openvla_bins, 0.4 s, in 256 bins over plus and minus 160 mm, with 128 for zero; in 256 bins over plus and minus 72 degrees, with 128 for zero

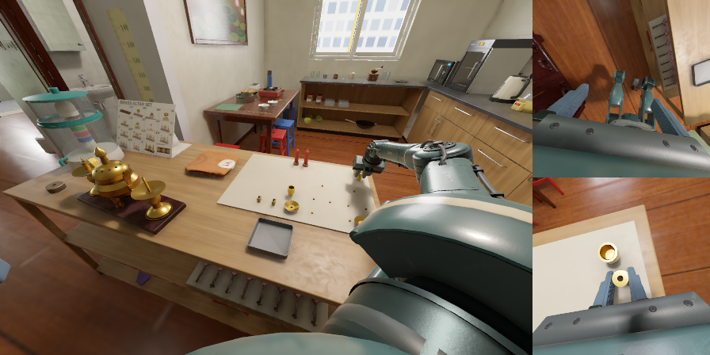R 443 -12 835, 14 45 88, 96 18 -24, 23. L -299 106 131, 0 81 59, 80 -36 49, 110. Base. Head -37 36. Camera 518, 0 -81 -59

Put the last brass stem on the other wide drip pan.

128 123 125 128 128 128 39 128 128 128 128 128 128 255 128 128 128 128 128
